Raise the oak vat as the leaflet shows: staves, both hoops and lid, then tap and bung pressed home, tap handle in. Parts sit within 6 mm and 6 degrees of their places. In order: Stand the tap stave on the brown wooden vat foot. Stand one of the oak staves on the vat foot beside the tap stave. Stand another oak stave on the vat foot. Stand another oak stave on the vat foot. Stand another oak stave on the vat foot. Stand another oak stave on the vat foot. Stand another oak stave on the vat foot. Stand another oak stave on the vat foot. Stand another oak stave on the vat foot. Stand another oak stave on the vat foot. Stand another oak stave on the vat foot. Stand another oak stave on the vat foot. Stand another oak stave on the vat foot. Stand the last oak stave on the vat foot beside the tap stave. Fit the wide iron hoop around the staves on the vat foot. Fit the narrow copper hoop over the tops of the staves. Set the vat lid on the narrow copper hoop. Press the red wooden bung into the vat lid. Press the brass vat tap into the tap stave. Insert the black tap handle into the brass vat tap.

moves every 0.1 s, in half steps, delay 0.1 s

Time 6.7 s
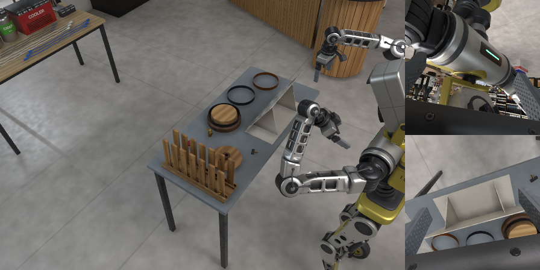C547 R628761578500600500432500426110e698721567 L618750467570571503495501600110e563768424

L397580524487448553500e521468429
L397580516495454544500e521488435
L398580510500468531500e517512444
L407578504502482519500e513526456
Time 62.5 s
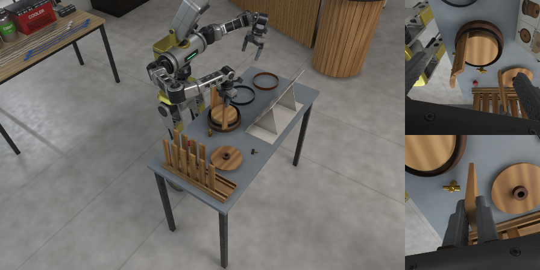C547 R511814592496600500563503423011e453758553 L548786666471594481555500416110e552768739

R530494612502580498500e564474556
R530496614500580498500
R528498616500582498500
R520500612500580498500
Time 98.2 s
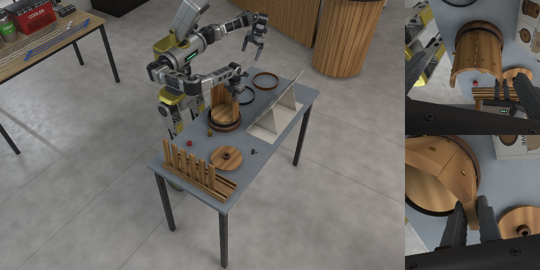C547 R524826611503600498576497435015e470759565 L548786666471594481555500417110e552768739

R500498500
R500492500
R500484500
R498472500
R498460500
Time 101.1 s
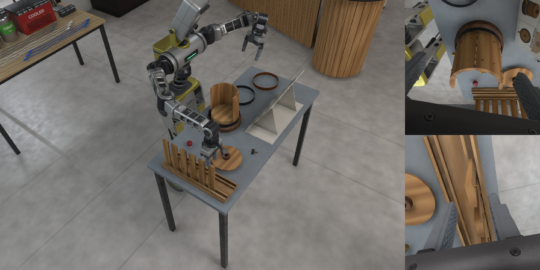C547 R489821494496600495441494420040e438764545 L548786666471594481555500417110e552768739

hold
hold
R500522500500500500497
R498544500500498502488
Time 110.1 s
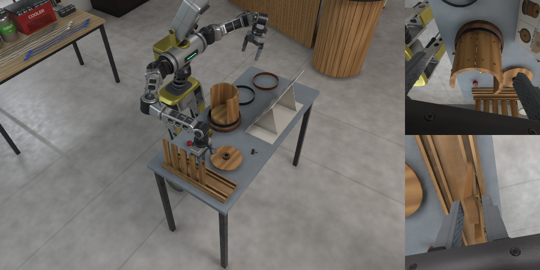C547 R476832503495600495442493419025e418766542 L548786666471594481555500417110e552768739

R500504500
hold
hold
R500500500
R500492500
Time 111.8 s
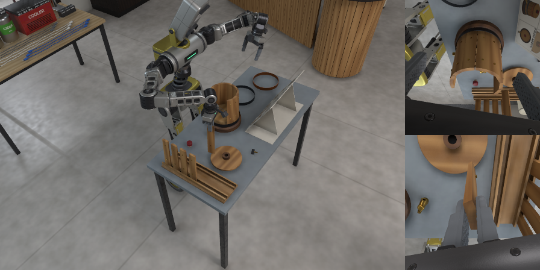C547 R490817550498600496466495406011e418758543 L548786666471594481555500416110e552768739

R520486624502480498500e549478510
R520486624502480498500e556474513
R520486622502480500500
R522488623502480500500
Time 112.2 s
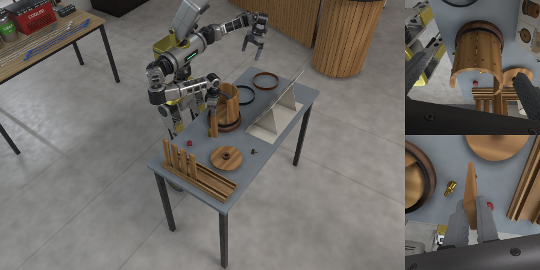C547 R495814580499600496482496402011e433753546 L548786666471594481555500416110e552768739

R527492618500482498500
R539498600500484498500
R548504577502486500500
R541508547502492500500
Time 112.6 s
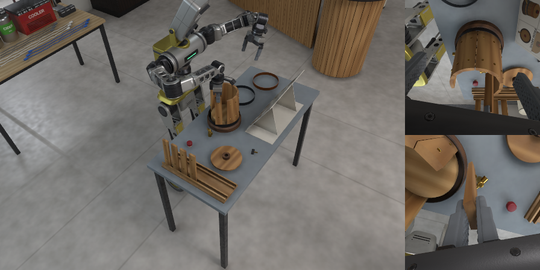C547 R501813600500600496494496400011e447751552 L548786666472594481555500416110e552768739

R526506522
R513502505
hold
hold
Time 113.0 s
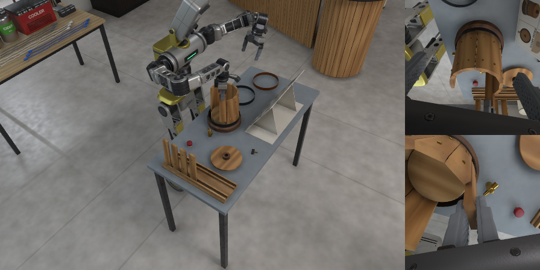C547 R507814604500600497496497400011e455751556 L548786666471594481555500416110e552768739

hold
R502508498
R506516499e505500503
R506526499
R504534501
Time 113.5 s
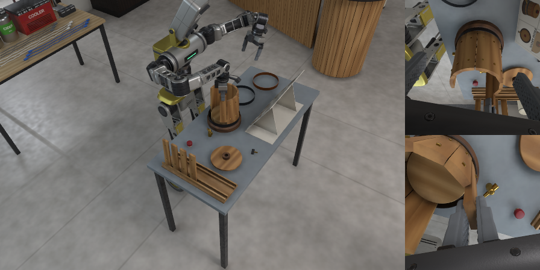C547 R508817604500600497496497400011e456752556 L548786666471594481555500417110e552768739

R500536500
R500532500
R500522500
R500512500
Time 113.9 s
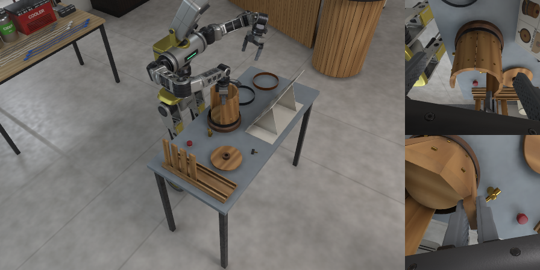C547 R508824604500600497496497400011e458755556 L548786666471594481555500416110e552768740

R498506500
hold
R500500500
hold
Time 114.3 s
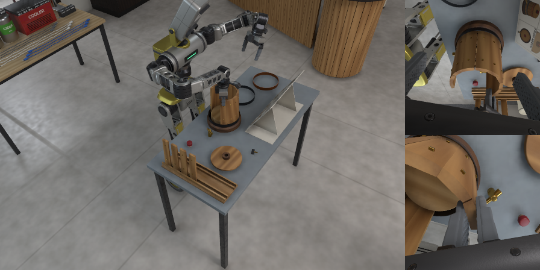C547 R508825604500600497496497400011e458756556 L548786666471594481555500417110e552768740

R500498500500500500510
R500498500500500500504
hold
hold
hold
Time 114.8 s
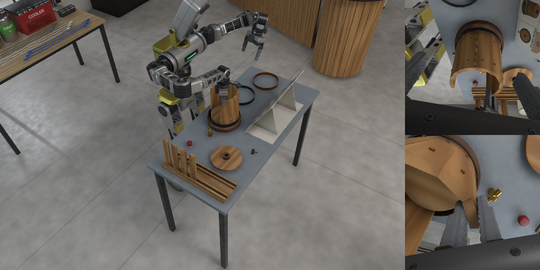C547 R508825604500600497496497400015e458756556 L548786666471594481555500417110e552768740

R500494500
R500486500
R500474502
R500462502
R500450502
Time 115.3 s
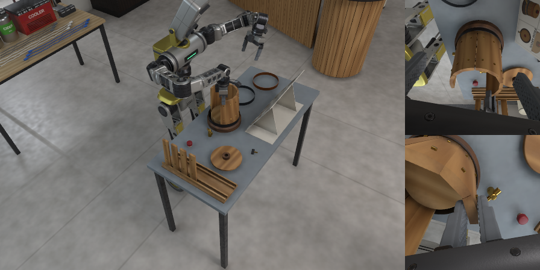C547 R508822604500600497496497400015e457754556 L548786666471594481555500416110e552768740

R499444496
R484444466500508500500
R469448431498516500507
R454468403498518500500
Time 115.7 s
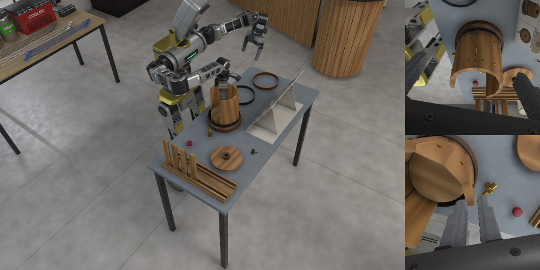C547 R505809600500600497492497400019e449748553 L548786666471594481555500417110e552768740

R449492390500520502505
R448506383500520502500e401514466
R448510383500520502506
R448510383498520502500
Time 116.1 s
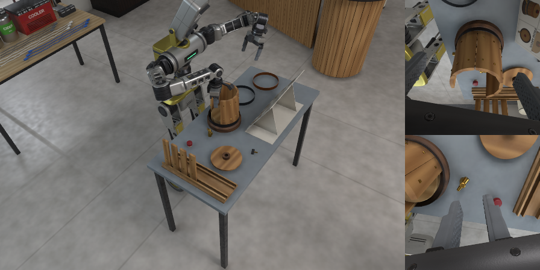C547 R494807576499600496477496403033e427751546 L548786666471594481555500417110e552768739

R448510383498520502505
R448510383498520500500
R448512385498520502503
R448512385498520502500
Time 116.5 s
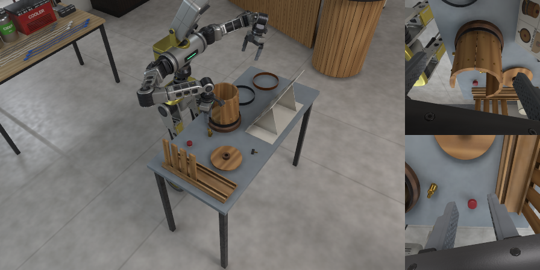C547 R483809551498600496463496407041e411758544 L548786666471594481555500417110e552768739

R450512384498520502500e454512503
R448514383498520502500
R449518388498520500500
R456532403498518500500
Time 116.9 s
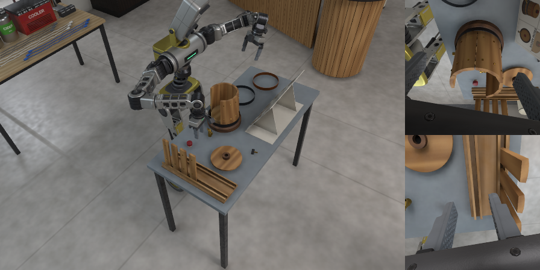C547 R471812526497600496449495414041e402761545 L548786666471594481555500417110e552768740

R467540422496514501500
R481540453498510502500
R493530482
R500516498498502500500
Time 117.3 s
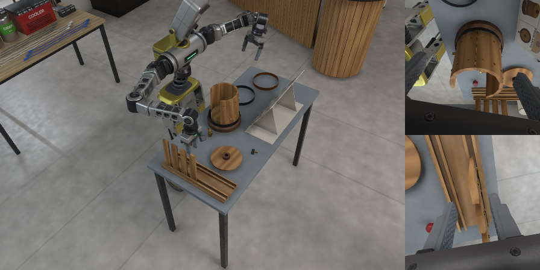C547 R465820512496600495441494419041e401764544 L548786666471594481555500417110e552768740

hold
hold
hold
R500520498500500500497
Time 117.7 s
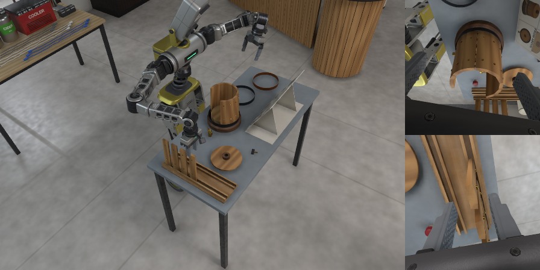C547 R465822512496600495441493420041e401764544 L548786666471594481555500417110e552768739

R500542498500500500487
R498550498
R498544498498500500496
R498530498
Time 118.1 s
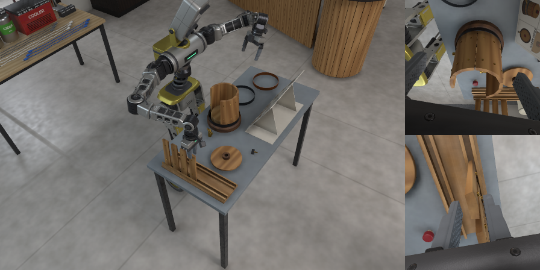C547 R465830512496600495441493420024e402767544 L548786666471594481555500416110e552768739

R500514500500500500476
R500504500
hold
hold
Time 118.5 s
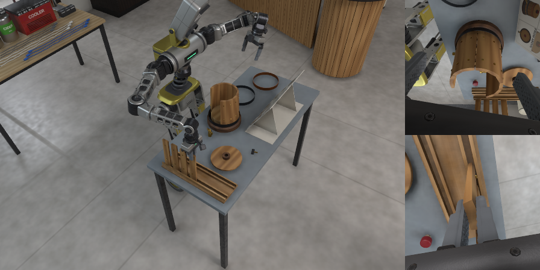C547 R465832512496600494441493420011e402767544 L548786666471594481555500416110e552768739

R500500500
R500492500
R500476502
R504450509e495480503
R509434526498498500500e495476503
R523444568498496498500e495480503
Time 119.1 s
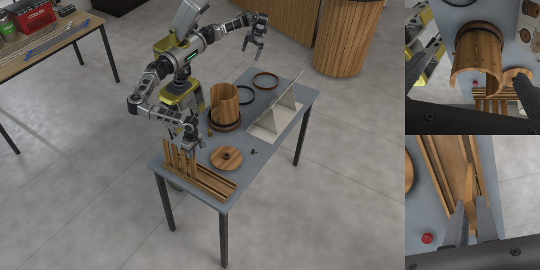C547 R465825513496600494441492420011e401764544 L548786666471594481555500416110e552768739

R532466604500496498500
R536484624500494498500
R539492630500494498500
R539496632500494500500
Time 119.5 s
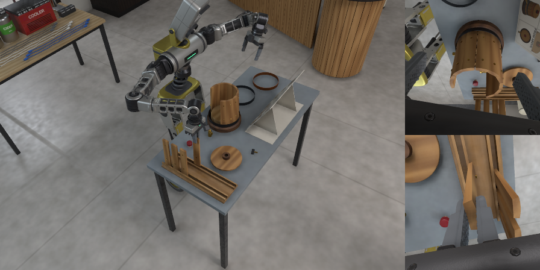C547 R472819535498600492444492417011e402762544 L548786666471594481555500416110e552768739

R539494632500496500500e552480494
R537490632502496498500e564472499
R535486631502494498500
R532486633504494501500
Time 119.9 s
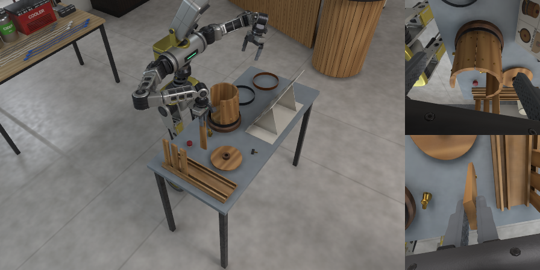C547 R480817563498600492447493415011e415757544 L548786666471594481555500416110e552768739

R530486635504494501500
R530488635506494499500e600468522
R535490629506494499500
R545494611506496501500
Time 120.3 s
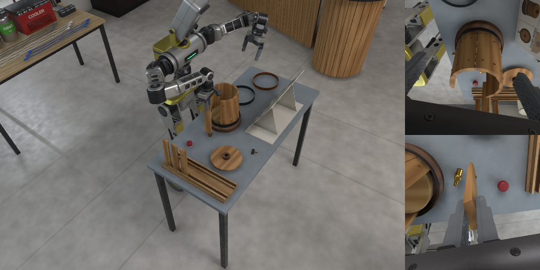C547 R486814588498600494451494413011e431752546 L548786666471594481555500416110e552768739

R554502586506496501500
R547506550
R532506523
R517504507
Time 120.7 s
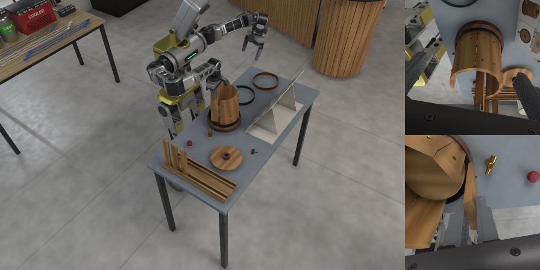C547 R497814607498600497453496412011e452750554 L548786666471594481555500416110e552768739

R506500501
hold
hold
R504508499
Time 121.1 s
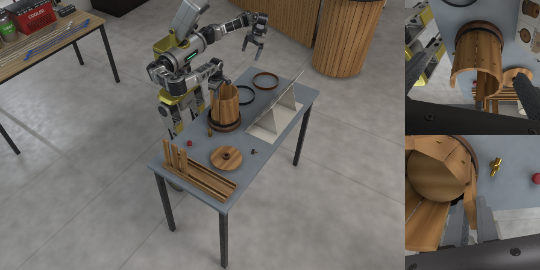C547 R498814607498600497453497412011e452750555 L548786666471594481555500416110e552768739

R507520497
R505530497
R500536498
R500536500
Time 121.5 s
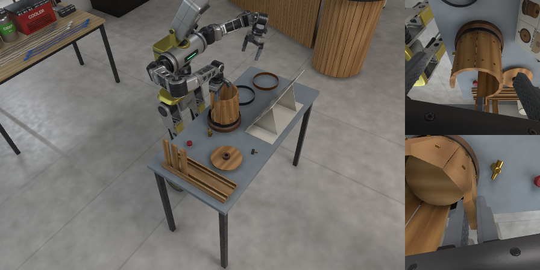C547 R499819607498600497453497412011e453752554 L548786666471594481555500417110e552768739

R500532500
R500522500
R500512500
hold
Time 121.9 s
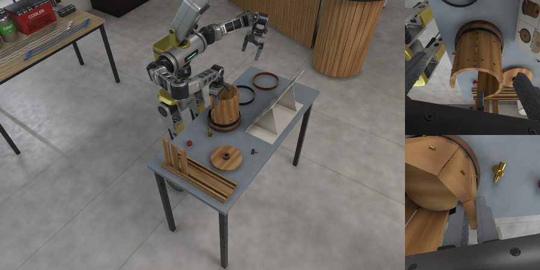C547 R499825607498600497453497412011e454756554 L548786666471594481555500417110e552768739

hold
R500502500500500500510
R500502500500500500504
hold
hold
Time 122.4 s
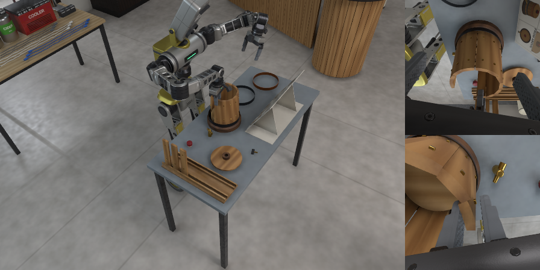C547 R499825607498600497453497412020e454756554 L548786666471594481555500417110e552768739

R500500500
R500496500
R500488500
R500474500
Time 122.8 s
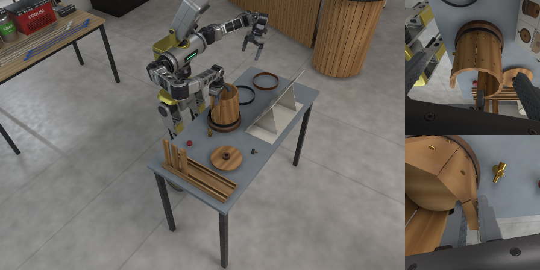C547 R499825607498600497453497412015e454755554 L548786666471594481555500417110e552768739

R500462500e493474505
R502452500
R498446498
R485442473500502500500
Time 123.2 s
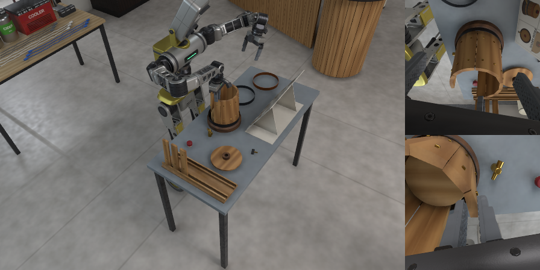C547 R499816607498600497453497412015e452750555 L548786666471594481555500417110e552768739

R469444441500504500507
R454466413500504502500
R445490397498504502512
R444504391498506502500
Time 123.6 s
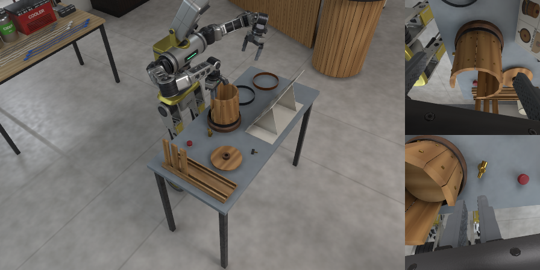C547 R493807596498600497451497413015e440748550 L548786666471594481555500417110e552768739

R443508390498506502518e391526476
R443510390498504502500e396524487
R443510390498504502505
R443512390498506502500
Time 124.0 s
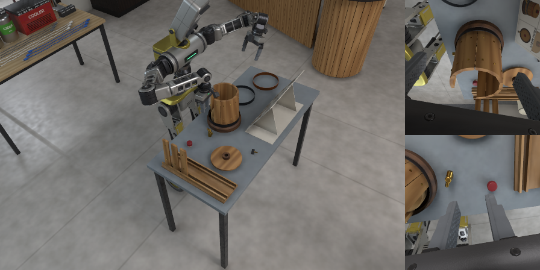C547 R480808572498600496448496415033e416754544 L548786666471594481555500417110e552768739

R444512391498506502503
R444510391
R443510389498504502500
R443514389498506500500
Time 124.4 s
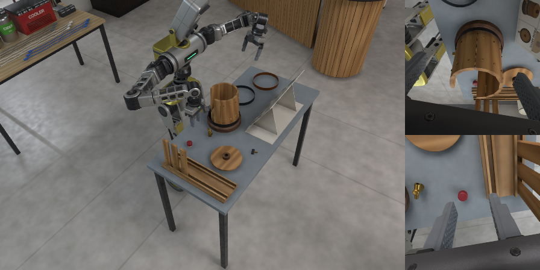C547 R466811546497600496445495417041e395763546 L548786666471594481555500417110e552768739

R446522393498506500500
R453532409498504502500
R464540427498504502500
R480538457
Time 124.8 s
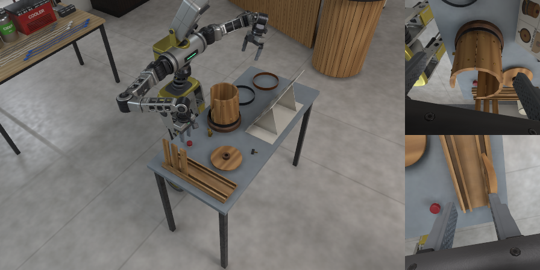C547 R455816525496600495442494419041e388767549 L548786666471594481555500417110e552768739

R491530482
R499516496
hold
hold
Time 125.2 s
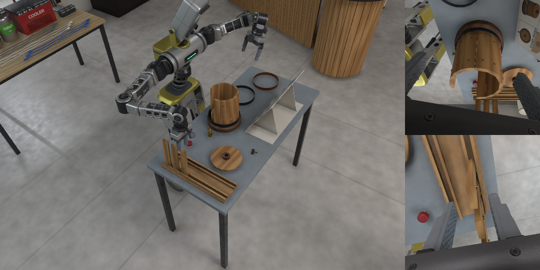C547 R453821521496600495441494419041e387768549 L548786666471594481555500417110e552768739

hold
R500522498500500500497e502496500
R498542498500498500487
R498548498
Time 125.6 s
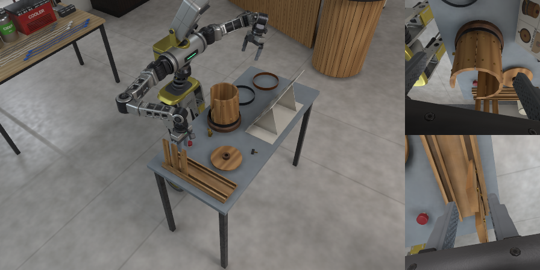C547 R453826521496600495442493419028e387768549 L548786666471594481555500416110e552768739

R498544498500500500496
R498530498
R498514500500500500476
R500504500
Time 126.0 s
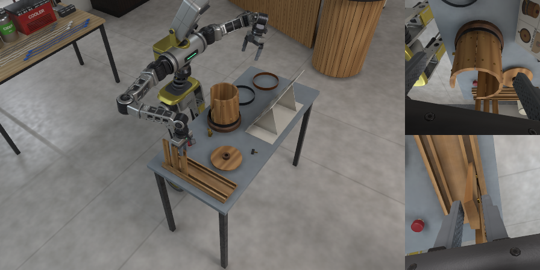C547 R452832520496600495442493419011e387769548 L548786666471594481555500416110e552768739

hold
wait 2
R500492500
R500478502
R502450509500502500500
